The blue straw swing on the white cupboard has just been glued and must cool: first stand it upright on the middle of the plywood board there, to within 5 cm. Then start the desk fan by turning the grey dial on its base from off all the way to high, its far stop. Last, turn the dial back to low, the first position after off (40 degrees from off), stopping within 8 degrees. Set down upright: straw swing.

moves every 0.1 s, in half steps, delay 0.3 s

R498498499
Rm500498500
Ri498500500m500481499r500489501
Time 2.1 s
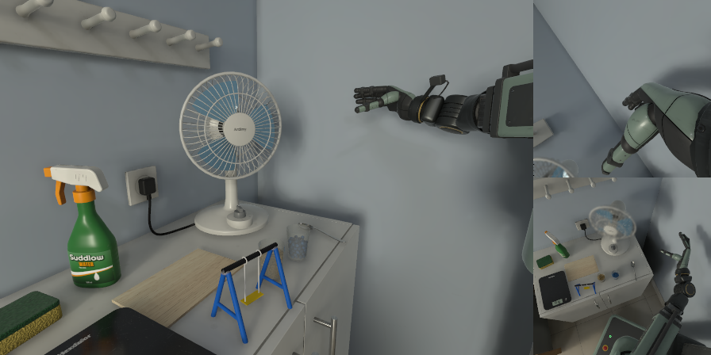C515 R561501453405512529523463590096t515488623i521606624m504606625r487607622e603505389

Ri496500500m500456485r500458494
Ri495500500m502446462r502437467
Rm502460457r503451448
Ri498500500m502484470r502480458
Rr501497480
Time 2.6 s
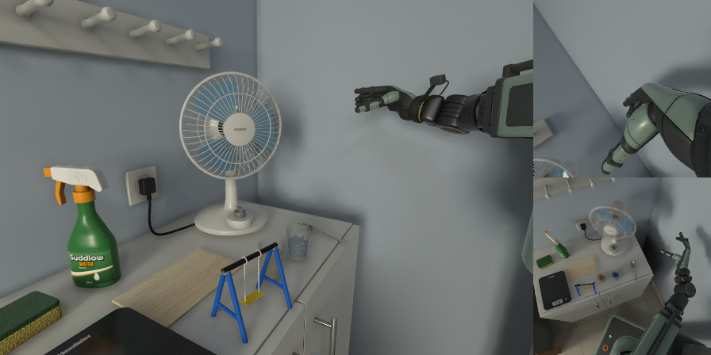C515 R561500453405512529523463590091t515488623i519605624m504582622r487589622e603505389

Rm500499494r500499493
Ri499500500m500500496r500500495
R489502494499496494500t500503501i500496501m500500497
R476508489499492489500t500507502i500493502
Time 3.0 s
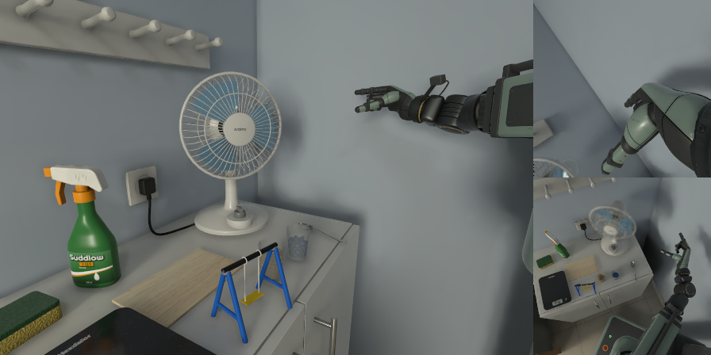C515 R561500453405512529523463590072t515488623i515605624m506544578r490540570e603505389

R460514479495484481500t500510501i500491501
R448520472494478472500t500511500i500490500
R439524467492476468500t500510500i500490500
R436524465492476465500t500510500i500490500
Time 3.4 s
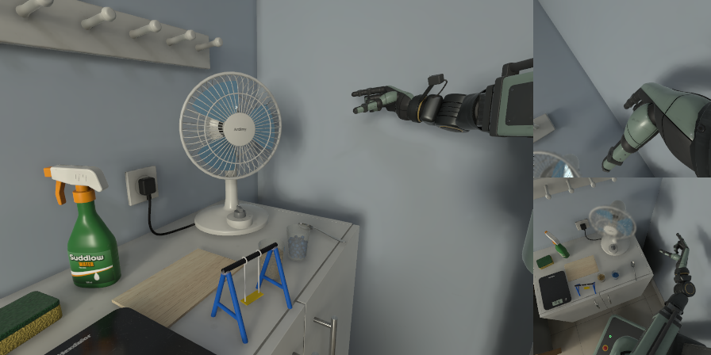C515 R558502451405516526518463591065t515492624i515600625m506544575r490540566e603505390

R436524462491476463500t500510500i500490500
R435524459491476463500t500511500i500489500
R434524458491476463500t500510500i500490500
R431522456491478463500t500508500i500495500
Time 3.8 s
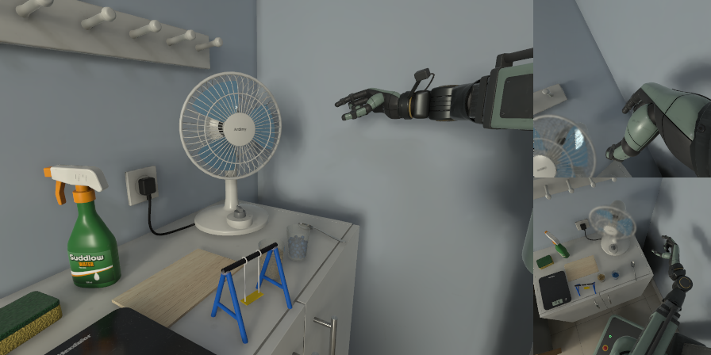C515 R547507445408537510497466594044t515506625i515586626m506544575r490540566e599501390

R430524453493478461500t500502500i500496500
R431522448495480461500t500502500i500498500
R432524444495480461500t500502499i500495499
R433524440495482461500t501511498i501488498m500500497r500500498
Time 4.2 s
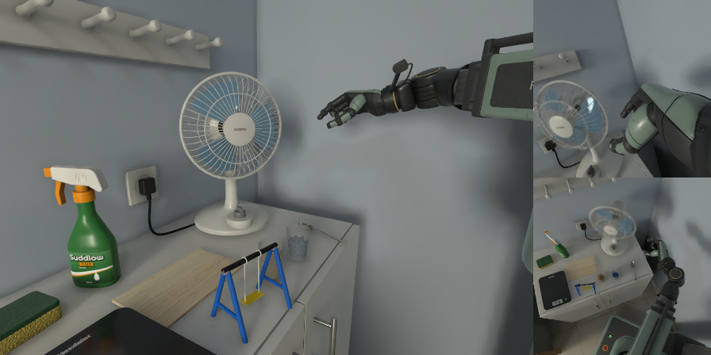C515 R535513436419558494476475594027t515517625i515576626m506544575r490540566e591495390

R433524437497484459500t500501500i500499500m500500499r501500500
R434526432499484459500i499504501m500500501r500500501
R434526428502486458500r500500501
R435526424505486458500m500500501
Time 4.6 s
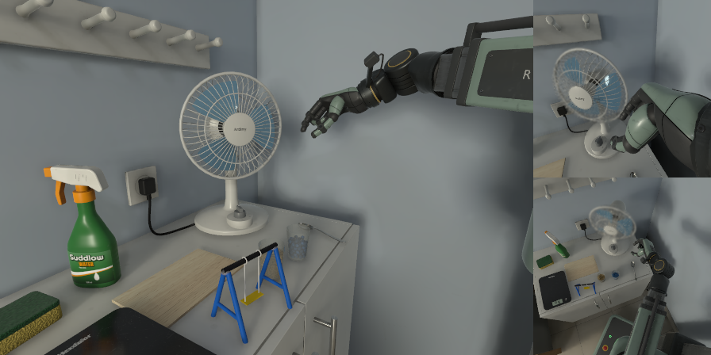C515 R524518425438576483459486590017t516523623i516567624m506544573r490540565e579489388

R438526418505488458500i500501500
R439528416508488458500
R442530411512490459500
R445530408515490461500
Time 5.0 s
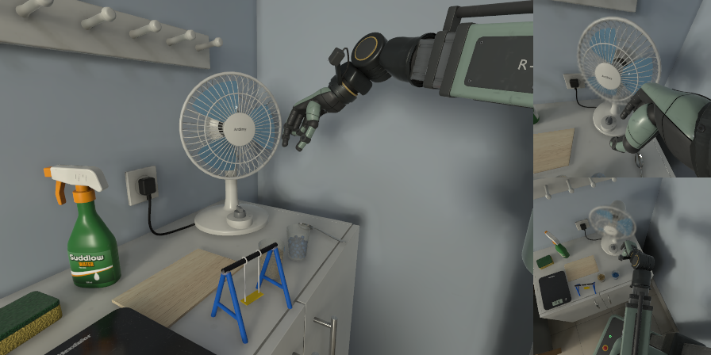C515 R512524412462590480449498586024t515520624i515574626m506544574r490540566e564485380

R450528405518490464500
R454528403521490463500
R460530402524490466500
R461530403526490467500
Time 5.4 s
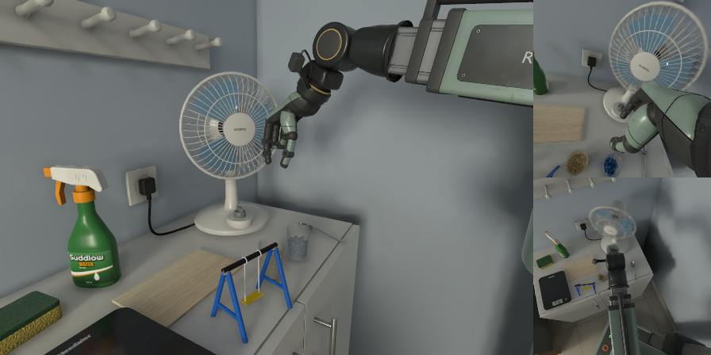C515 R503530395488598486444505583024t515520624i515574626m506544574r490540566e547483367

R467530406529490469500
R471530408532492472500
R477528410536490477500
R478528411536490480500
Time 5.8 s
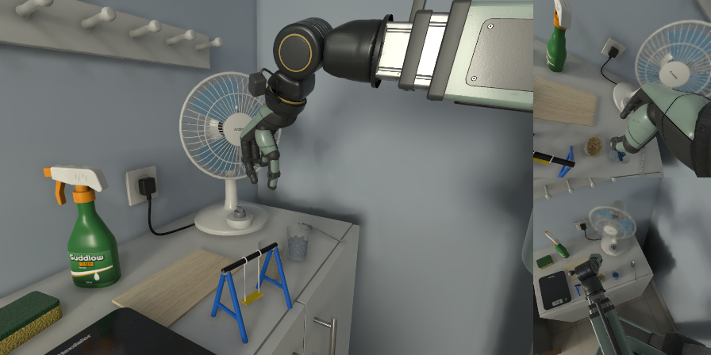C515 R497535380508600500441505580024t515520624i515574626m506544574r490540566e534486348

R483528415536488483500
R483528421537488486500
R486526430534488489500
R489520443530490491500
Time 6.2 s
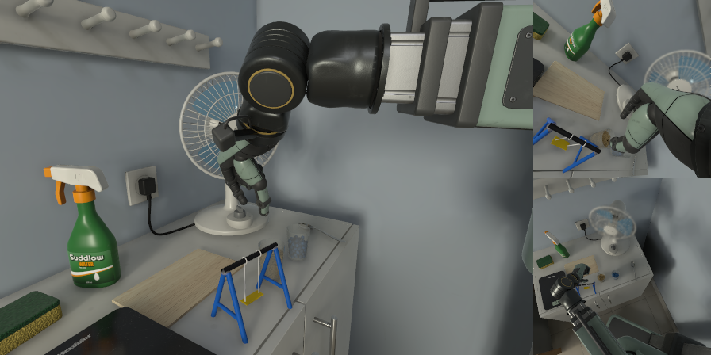C515 R493541362525593526436495576024t515520624i515574626m506544574r490540566e526493327

R493514464519494495500
R496506482
hold
R499500502498500499500
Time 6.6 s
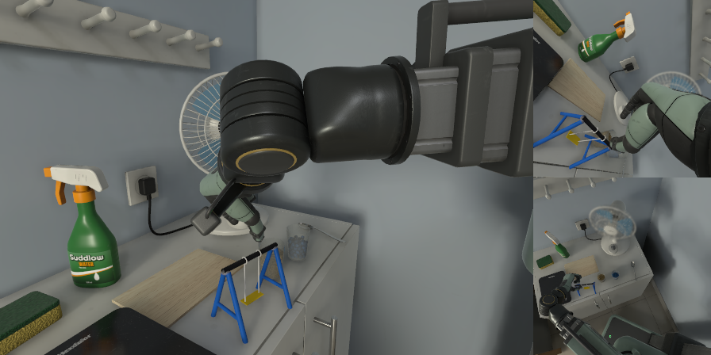C515 R490545350528583548430484569024t515520624i515574626m506544574r490540566e523503310

R499500502
Rt500501500i500499500
R502510504t500504500i500496500
R507524511t500505500i500494500
